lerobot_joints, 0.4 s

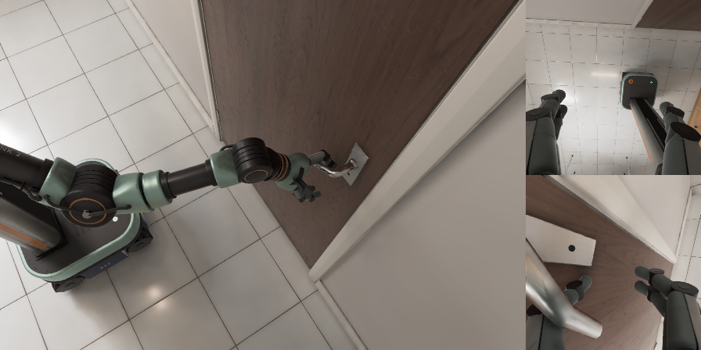R joints 37 36 59 -155 53 -26, 704 -594 922, 67 -26 -69, -74 -24 -63, 61, tips 0 -40 146, 12 38 147, -12 38 147. L joints 13 121 139 -59 77 -49, 313 329 1122, 0 0 -100, 0 -100 0, 126, tips 0 75 145, 12 -74 147, -12 -74 147. Torso joints 697. Camera 375 -812 1757, 23 33 -91, 84 -54 2
{"right_j1.pos": 36.6, "right_j2.pos": 35.7, "right_j3.pos": 58.7, "right_j4.pos": -154.5, "right_j5.pos": 53.4, "right_j6.pos": -25.6, "right_grip.pos": 48, "right_thumb_x.pos": 0.0, "right_thumb_y.pos": -39.7, "right_thumb_z.pos": 145.9, "right_index_x.pos": 11.5, "right_index_y.pos": 37.9, "right_index_z.pos": 146.8, "right_middle_x.pos": -11.5, "right_middle_y.pos": 37.9, "right_middle_z.pos": 146.8, "left_j1.pos": 13.0, "left_j2.pos": 121.3, "left_j3.pos": 138.7, "left_j4.pos": -58.9, "left_j5.pos": 76.6, "left_j6.pos": -48.7, "left_grip.pos": 100, "left_thumb_x.pos": 0.0, "left_thumb_y.pos": 75.1, "left_thumb_z.pos": 145.4, "left_index_x.pos": 11.5, "left_index_y.pos": -74.1, "left_index_z.pos": 146.5, "left_middle_x.pos": -11.5, "left_middle_y.pos": -74.1, "left_middle_z.pos": 146.5, "t1.pos": 697.2}

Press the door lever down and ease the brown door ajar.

{"right_j1.pos": 36.1, "right_j2.pos": 36.5, "right_j3.pos": 58.4, "right_j4.pos": -152.8, "right_j5.pos": 53.5, "right_j6.pos": -25.6, "right_grip.pos": 46, "right_thumb_x.pos": 0.0, "right_thumb_y.pos": -36.7, "right_thumb_z.pos": 144.9, "right_index_x.pos": 11.5, "right_index_y.pos": 37.6, "right_index_z.pos": 147.0, "right_middle_x.pos": -11.5, "right_middle_y.pos": 37.6, "right_middle_z.pos": 147.0, "left_j1.pos": 12.7, "left_j2.pos": 122.7, "left_j3.pos": 138.8, "left_j4.pos": -58.1, "left_j5.pos": 75.5, "left_j6.pos": -49.2, "left_grip.pos": 100, "left_thumb_x.pos": 0.0, "left_thumb_y.pos": 75.1, "left_thumb_z.pos": 145.4, "left_index_x.pos": 11.5, "left_index_y.pos": -74.1, "left_index_z.pos": 146.5, "left_middle_x.pos": -11.5, "left_middle_y.pos": -74.1, "left_middle_z.pos": 146.5, "t1.pos": 697.0}
